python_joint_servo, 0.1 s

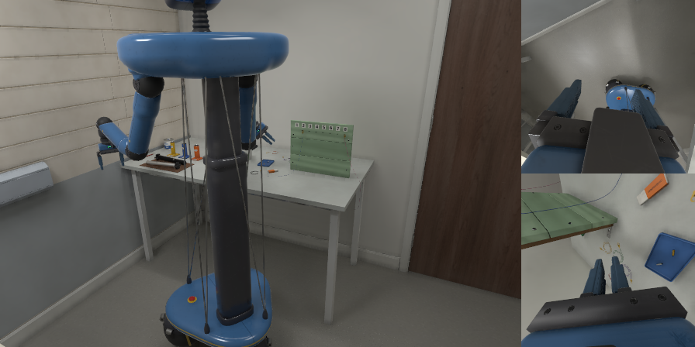R joints 27 15 94 -50 -109 -11, 376 -549 161, -44 -59 -68, 36 58 -74, 16. L joints 15 25 86 0 -111 -15, 560 349 134, 0 0 -100, 0 -100 0, 94. Torso joints 704. Base. Camera -1306 551 716, 80 -48 -36, -52 -85 -2
right.servo_j([0.474, 0.260, 1.632, -0.877, -1.902, -0.192])
right.gripper.move(0.016)
left.servo_j([0.270, 0.444, 1.499, 0.000, -1.943, -0.270])
left.gripper.move(0.094)
torso.move(0.704)
base.move(0.000, 0.000, 0.000)

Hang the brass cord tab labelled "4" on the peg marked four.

right.servo_j([0.497, 0.279, 1.609, -0.862, -1.913, -0.090])
